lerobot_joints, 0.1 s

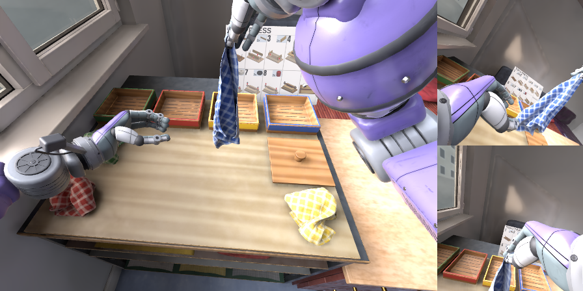R joints 94 17 -39 123 24 -113 72, 535 -24 402, 36 31 -88, 92 -24 30, 0, tips 15 42 124, 22 50 126, 4 47 125, -13 47 122. L joints 69 76 -68 126 140 11 4, 479 127 231, 20 -93 -30, -98 -19 -5, 32, tips 15 -23 125, 20 -70 126, 4 -70 125, -13 -71 121. Torso joints 403. Base. Head 0 50. Camera 173 0 539, 64 0 -77, 0 -100 0
{"right_j1.pos": 94.5, "right_j2.pos": 17.0, "right_j3.pos": -39.2, "right_j4.pos": 123.1, "right_j5.pos": 24.4, "right_j6.pos": -112.6, "right_j7.pos": 72.3, "right_grip.pos": 0, "right_thumb_x.pos": 15.4, "right_thumb_y.pos": 41.8, "right_thumb_z.pos": 124.0, "right_index_x.pos": 21.7, "right_index_y.pos": 49.8, "right_index_z.pos": 125.5, "right_middle_x.pos": 4.2, "right_middle_y.pos": 46.7, "right_middle_z.pos": 125.1, "right_ring_x.pos": -12.8, "right_ring_y.pos": 47.1, "right_ring_z.pos": 121.8, "left_j1.pos": 68.8, "left_j2.pos": 76.4, "left_j3.pos": -68.4, "left_j4.pos": 126.0, "left_j5.pos": 139.7, "left_j6.pos": 10.8, "left_j7.pos": 4.5, "left_grip.pos": 33, "left_thumb_x.pos": 14.8, "left_thumb_y.pos": -23.1, "left_thumb_z.pos": 124.6, "left_index_x.pos": 20.5, "left_index_y.pos": -69.8, "left_index_z.pos": 125.7, "left_middle_x.pos": 4.0, "left_middle_y.pos": -70.1, "left_middle_z.pos": 125.2, "left_ring_x.pos": -12.6, "left_ring_y.pos": -70.8, "left_ring_z.pos": 121.5, "t1.pos": 403.3, "forward.pos": 0.0, "left.pos": 0.0, "turn_left.pos": 0.0, "pan.pos": 0.1, "tilt.pos": 50.0}

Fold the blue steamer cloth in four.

{"right_j1.pos": 97.5, "right_j2.pos": 17.1, "right_j3.pos": -44.4, "right_j4.pos": 121.9, "right_j5.pos": 22.0, "right_j6.pos": -115.2, "right_j7.pos": 78.3, "right_grip.pos": 0, "right_thumb_x.pos": 21.5, "right_thumb_y.pos": 81.9, "right_thumb_z.pos": 99.4, "right_index_x.pos": 17.6, "right_index_y.pos": 23.5, "right_index_z.pos": 111.3, "right_middle_x.pos": 5.9, "right_middle_y.pos": 33.9, "right_middle_z.pos": 117.1, "right_ring_x.pos": -12.8, "right_ring_y.pos": 47.0, "right_ring_z.pos": 121.8, "left_j1.pos": 68.4, "left_j2.pos": 76.2, "left_j3.pos": -68.3, "left_j4.pos": 125.8, "left_j5.pos": 139.3, "left_j6.pos": 10.8, "left_j7.pos": 4.6, "left_grip.pos": 33, "left_thumb_x.pos": 14.5, "left_thumb_y.pos": -23.7, "left_thumb_z.pos": 124.8, "left_index_x.pos": 20.5, "left_index_y.pos": -69.8, "left_index_z.pos": 125.7, "left_middle_x.pos": 3.9, "left_middle_y.pos": -70.1, "left_middle_z.pos": 125.2, "left_ring_x.pos": -12.6, "left_ring_y.pos": -71.2, "left_ring_z.pos": 121.4, "t1.pos": 404.6, "forward.pos": 0.0, "left.pos": 0.0, "turn_left.pos": 0.0, "pan.pos": 0.0, "tilt.pos": 50.0}
